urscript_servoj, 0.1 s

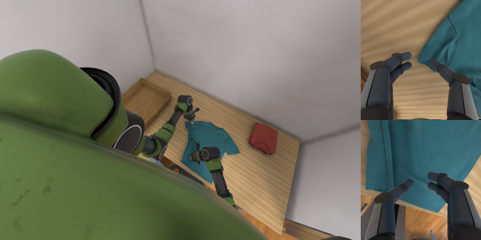R joints -45 -15 107 27 -83 94, 286 8 59, 20 -11 -97, 58 -79 21, 27, tips 0 -23 145, 12 22 146, -12 21 146. L joints 6 4 89 29 -104 60, 495 224 68, 17 11 -98, -43 -89 -17, 37, tips 0 28 146, 12 -27 146, -12 -27 147. Torso joints 749. Base. Camera 85 35 935, 38 25 -89, 55 -84 0
servoj([-0.7772, -0.2676, 1.8666, 0.4746, -1.4544, 1.6426]) # right
rq_move(200) # right
set_thumb([0.000, -0.023, 0.145]) # right
set_index([0.012, 0.022, 0.146]) # right
set_middle([-0.012, 0.021, 0.146]) # right
servoj([0.1019, 0.0720, 1.5478, 0.5027, -1.8110, 1.0447]) # left
rq_move(180) # left
set_thumb([0.000, 0.028, 0.146]) # left
set_index([0.012, -0.027, 0.146]) # left
set_middle([-0.012, -0.027, 0.147]) # left
set_torso([0.749])
set_base([0.000, 0.000, 0.0000])

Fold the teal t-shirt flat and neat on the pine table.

servoj([-0.7924, -0.2652, 1.8698, 0.5049, -1.4413, 1.6830]) # right
set_thumb([0.000, -0.024, 0.145]) # right
servoj([0.1458, 0.0422, 1.5825, 0.5863, -1.7567, 1.1604]) # left
set_index([0.012, -0.027, 0.147]) # left
set_base([0.000, 0.000, -0.0001])
